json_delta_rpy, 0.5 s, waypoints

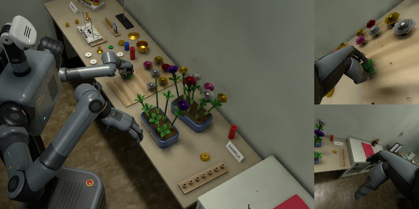R 500 -176 1260, 0 0 -100, 100 0 0, 96, tips 17 -13 122, 29 106 123, 6 107 125, -18 107 121. L 301 565 787, -1 0 -100, -55 -84 1, 10, tips 16 -27 123, 25 -64 125, 6 -44 68, -13 -40 60. Base. Camera 758 -931 2333, -12 64 -76, 98 19 1

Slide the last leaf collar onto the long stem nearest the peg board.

{"right": {"position": {"x": 0.1, "y": 0.1, "z": 0.0}}, "left": {"position": {"x": 3.4, "y": -2.0, "z": 35.9}, "rotation": {"roll": -0.4, "pitch": -1.0, "yaw": -5.7}, "grip": 0.00, "thumb": {"thumb_x": 1.4, "thumb_y": -8.0, "thumb_z": -1.6}, "index": {"index_x": -1.0, "index_y": 9.4, "index_z": -2.7}, "middle": {"middle_x": 0.0, "middle_y": -1.0, "middle_z": -4.0}, "ring": {"ring_x": -0.1, "ring_y": -1.8, "ring_z": -4.0}}}
